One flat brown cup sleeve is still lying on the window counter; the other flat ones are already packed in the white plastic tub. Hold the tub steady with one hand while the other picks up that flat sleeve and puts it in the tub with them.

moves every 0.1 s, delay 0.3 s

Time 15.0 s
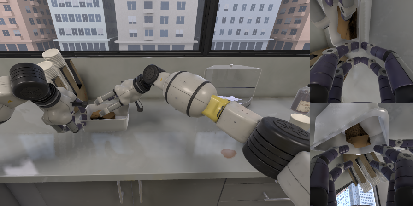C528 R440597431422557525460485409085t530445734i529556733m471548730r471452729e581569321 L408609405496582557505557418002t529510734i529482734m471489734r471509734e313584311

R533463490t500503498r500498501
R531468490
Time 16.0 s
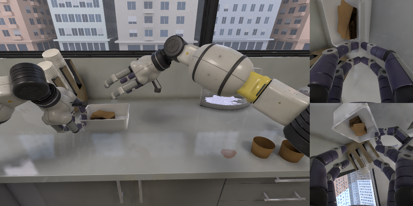C528 R461571425422557525460485410094t530441734i529560735m471559734r471441734e603555320 L408609405496582557505557418002t529510735i529483734m471489734r471509734e313584311

L500498499t500501500i500499500m500499500r500501500
L500497499t500503500i500497500m500497500r500503500
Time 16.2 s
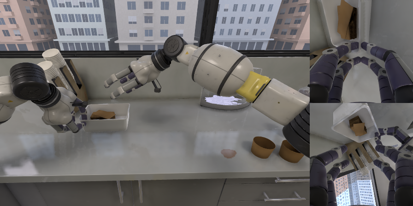C528 R461570425422557525460485409094t530441734i529560735m471559734r471441734e603555320 L408608405496582557505557418002t529510735i529482735m471489734r471509734e313584311

L500496498t500505500i500495500m500495500r500505500
L500492495t500519499i500483499m500484500r500517500
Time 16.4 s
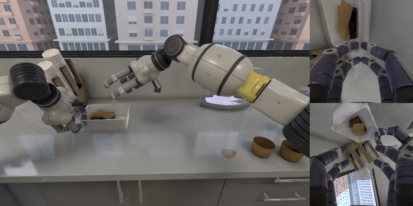C528 R461571425422557525460485409094t530441734i529560735m471559734r471441734e603555320 L408608405496582557505557418003t529510735i529482735m471488734r471510734e313584311

L500487492t500528500i500473500m500473501r500528501
L501479488t500529500i500470500m500469501r500533501
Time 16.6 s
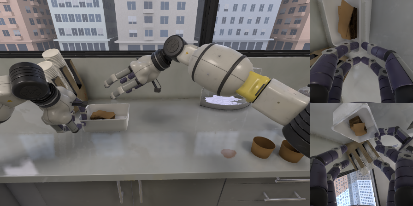C528 R461571425422557525460485409094t530441734i529560735m471559734r471441734e603555320 L408608405496582557505557418007t529512735i529480735m471486734r471511734e313584311

L501473484t500520500i500483500
L501468481i500495500
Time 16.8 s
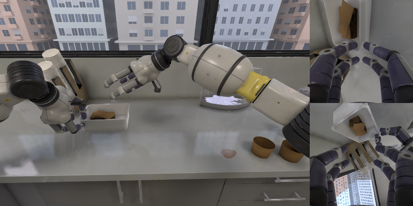C528 R461571425422557525460485409094t530441734i529560735m471559734r471441734e603555320 L408606403496582557505557418027t529524734i529471734m471477734r471520734e313584311

L501465479
L502466479i500502500e502482506
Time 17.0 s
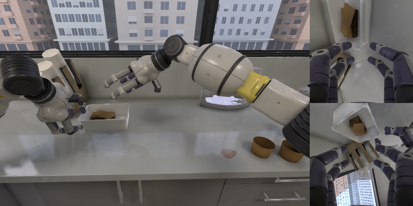C528 R461571425422557525460485409094t530441734i529560735m471559734r471441734e603555320 L408601401496582557505558418066t529543735i529451735m471457735r471542735e313583311

L502472483e501474503
L501478488e500476501
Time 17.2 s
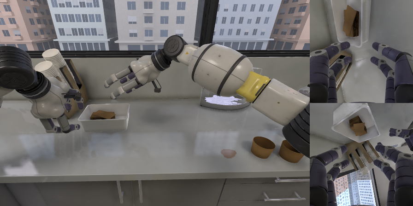C528 R461571425422557525460485409094t530441734i529560735m471559734r471441734e603555320 L409593396497582558505558419074t529549734i529449735m471451735r471548735e313581312

L500485491e500486501
L500493496e500494501
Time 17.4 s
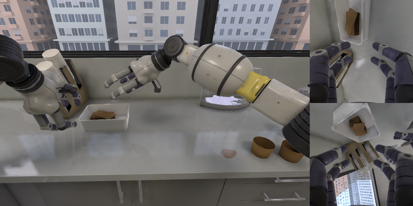C528 R461571425422557525460485409094t530441734i529560735m471559734r471441734e603555320 L409587392497581558505558419073t529549734i529450735m471451735r471549735e314577313

Le502499502
R500499500
